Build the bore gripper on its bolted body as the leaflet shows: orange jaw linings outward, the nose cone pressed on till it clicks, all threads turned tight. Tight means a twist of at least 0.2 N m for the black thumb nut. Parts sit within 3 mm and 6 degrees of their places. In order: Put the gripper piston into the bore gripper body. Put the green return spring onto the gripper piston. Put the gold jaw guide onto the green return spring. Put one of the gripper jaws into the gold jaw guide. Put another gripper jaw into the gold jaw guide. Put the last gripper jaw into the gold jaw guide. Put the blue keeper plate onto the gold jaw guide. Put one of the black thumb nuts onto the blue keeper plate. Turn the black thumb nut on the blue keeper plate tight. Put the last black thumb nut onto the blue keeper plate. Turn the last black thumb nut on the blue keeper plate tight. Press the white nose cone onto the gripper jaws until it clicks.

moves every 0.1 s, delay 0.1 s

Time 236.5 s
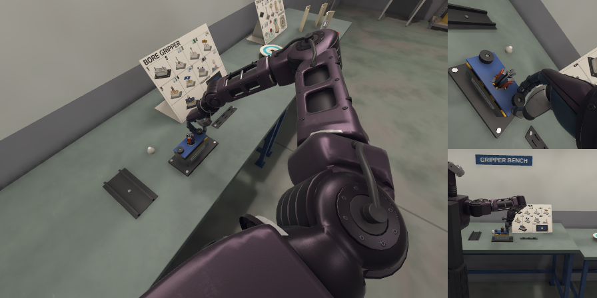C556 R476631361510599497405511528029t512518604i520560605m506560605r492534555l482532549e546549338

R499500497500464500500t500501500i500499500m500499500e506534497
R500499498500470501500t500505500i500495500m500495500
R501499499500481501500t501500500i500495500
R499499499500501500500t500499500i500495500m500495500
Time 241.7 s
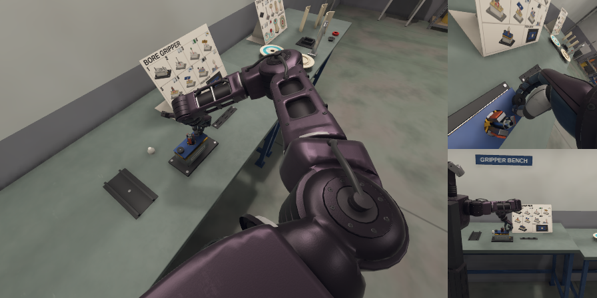C556 R477631361496599490533510594022t512520604i520554606m505555606r492533551l482533546e533558339

R499499499500449500500i499504500
R499499498500442500500
R499500498500442500500t499500500i500504500m500503500r500500501l500500501
R498500497500441500500t500501500i500502500r500500502
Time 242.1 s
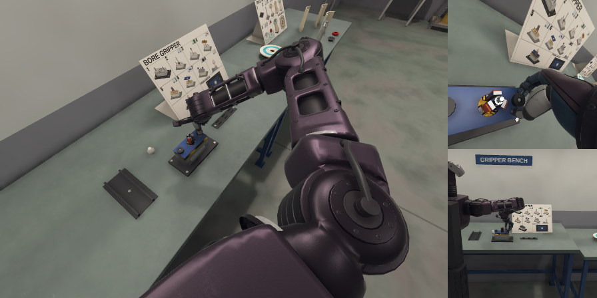C556 R476631361504599490465511593029t513517604i519558606m505559606r492533551l482533546e541553339

R498499498500447500500t500502500l500499502
R499499498500457501500r500500502
R499499499500465501500l500500501
R499499500500467501500m500499499l500500501e500502500
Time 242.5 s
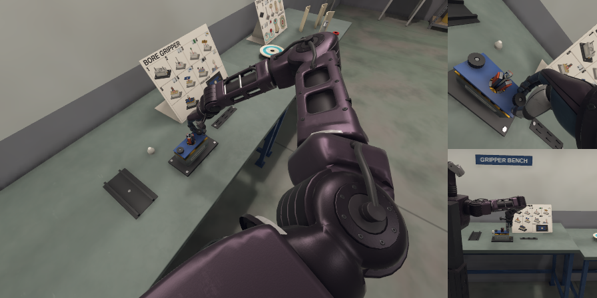C556 R476632361510599495413511547029t512518604i519560606m505561606r492533554l482532548e547550337

R499499499501466500500i501500499r500501501
R500499498500465500500l500500501
R499499497500464501500t500503500i500495500m500497500r500501501e506534497
R499499497500472501500t500505500i500496500m500496500
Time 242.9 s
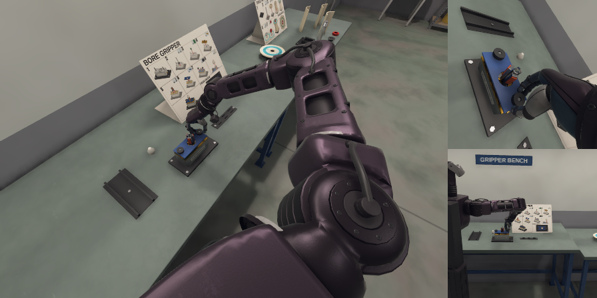C556 R476631361511599500401511500028t513519604i520560605m505560605r492534555l482533549e547553337

R501500498500484500500t500501500i500496500m500496500
R499499499500506500500t500499500i500495500m500496500
R499500500500527499500m500496500
R500499500501539499500i499500500m500496500
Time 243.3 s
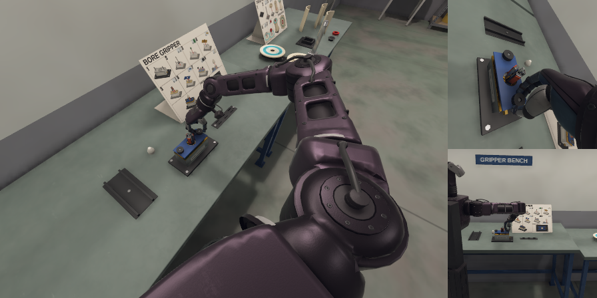C556 R476631361511599501401511491023t513519605i520554606m505555605r492534555l482533550e548559337

R501499499500541500500t500502500i500498500m500501500e509493498
R501500499500540501500t501508499i499495499m500497499e509506497
R501500500500542501500t501514497i499492498m500494498r500500497l501501498
R501500500501548500500t502516496i499491497m500492497
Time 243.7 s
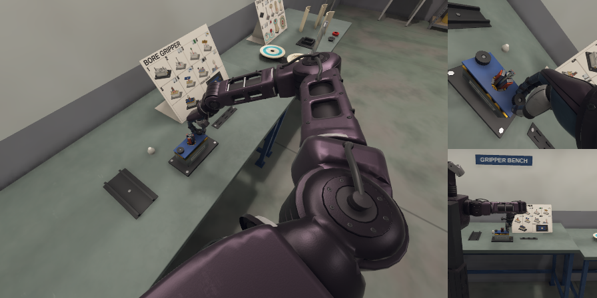C556 R476631361510599495413511547021t512521605i520554606m505555605r492534555l482533549e551558336

R501500500501553500500
R501499501500557500500t501513496r499500498l500500498
R501499500500557500500r499500498e473507505
R501500499500558500500m499493497r500500498l500500498e463494507
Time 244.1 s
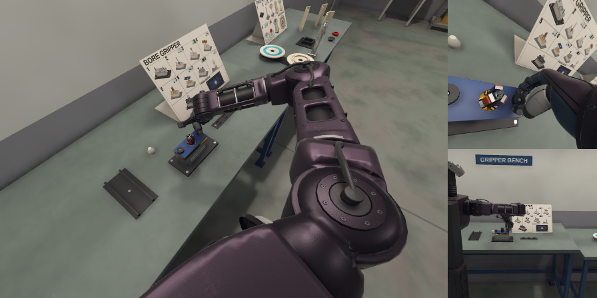C556 R476631361503599489471511595020t512522604i521553606m506554605r492534552l482534547e548562337

R501499499501552500500t502514496r500500498l500500498e460485507
R501499499501533499500
Rr500501498l500501498
R501499499500502500500
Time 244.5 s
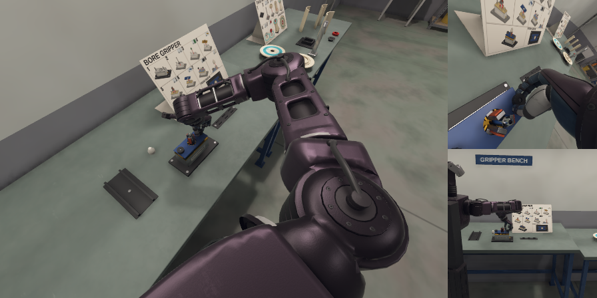C556 R477631362497599490529510595019t512521604i521552605m505554605r492534549l482534545e535559339

hold
hold
R500499498500504500500t501510498i498495499m500496499r500501499e494492501
R500499499500503500500t500503500i500498500m500499500r500500499e494488501
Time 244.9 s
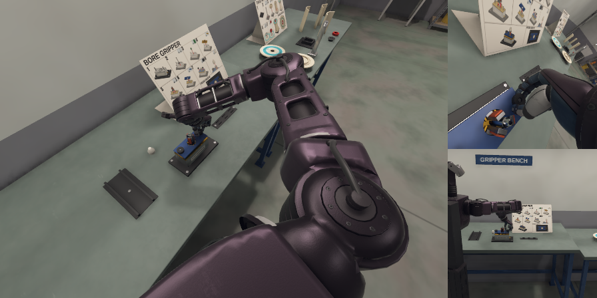C556 R477632362497599490530510595019t513521604i521553605m505554605r492535548l482535543e534559339

R499499499500482500500t500499500i500501500m500501500r500500501e503481501
R499499499500458500500t500497500i500503500m500503500r500499501
R499499498500445500500t500497500i500504500m500504500
R499499498500443500500
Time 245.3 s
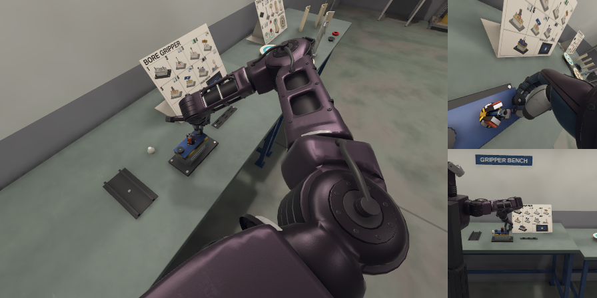C556 R476631362500599490495510599025t513518605i521555606m505556605r492534549l482535543e536553339

R498499498500442500500t500499500
R498499497500444500500t500501500i500504500m500502500r500500503l500500501
R498499498500452501500l501498503
R499499498500461501500r500500503
